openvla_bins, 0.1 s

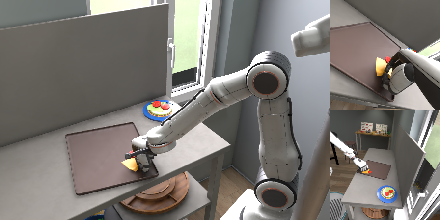R -95 233 1309, -5 81 58, -39 -55 74, 0, tips 25 62 154, 25 86 155, 9 61 94, -14 58 83, -30 58 75. Camera 907, 2 -84 -54

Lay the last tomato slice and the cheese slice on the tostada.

128 124 127 128 128 128 1 128 128 128 128 128 128 128 128 128 128 129 127 128 128 128
